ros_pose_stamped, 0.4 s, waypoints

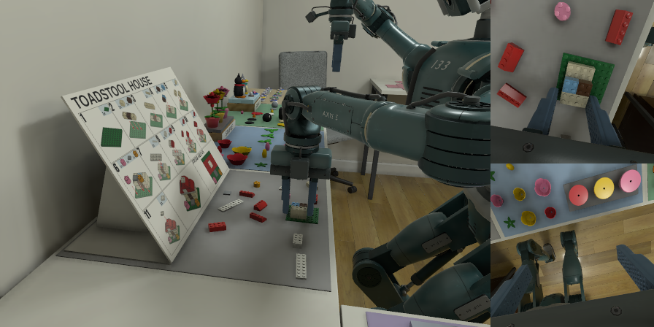R 329 -208 258, 0 0 -100, 0 -100 0, 110. L 392 269 25, -1 2 -100, -100 1 1, 37. Base. Camera 367 942 363, 18 -92 -35, -98 -20 1
right_pose: {position: {x: 0.3293, y: -0.2080, z: 0.2576}, orientation: {x: -1.000, y: 0.000, z: 0.000, w: 0.000}}
right_gripper: {position: 0.1100}
left_pose: {position: {x: 0.3918, y: 0.2693, z: 0.0254}, orientation: {x: -0.705, y: 0.709, z: 0.010, w: 0.003}}
left_gripper: {position: 0.0369}
base: {forward: 0.0000, left: 0.0000, turn_left: 0.000}

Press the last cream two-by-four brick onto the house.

right_pose: {position: {x: 0.3290, y: -0.2079, z: 0.2578}, orientation: {x: -1.000, y: 0.000, z: 0.000, w: 0.000}}
left_pose: {position: {x: 0.3916, y: 0.2682, z: 0.0407}, orientation: {x: -0.704, y: 0.710, z: 0.010, w: 0.006}}
left_gripper: {position: 0.0409}
base: {forward: -0.0001, left: 0.0002, turn_left: 0.001}
